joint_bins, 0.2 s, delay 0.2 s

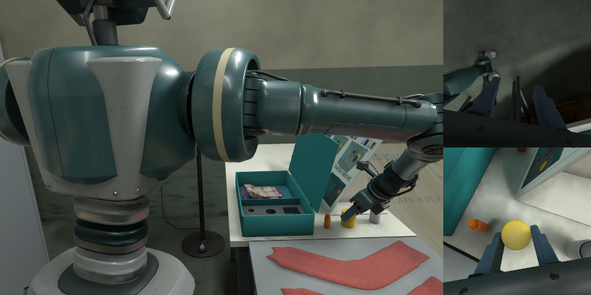R joints 71 77 -108 76 140 -41 95, 451 -462 860, 36 45 -82, 78 -62 1, 40. L joints 115 70 -120 132 92 -79 -46, 331 270 1020, 0 -1 -100, 96 -27 0, 51. Torso joints 464. Base. Camera -405 -339 1309, 91 30 -28, 30 -95 -3

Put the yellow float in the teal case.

136 134 129 136 118 124 139 77 128 128 128 128 128 128 128 117 128 128 128 128
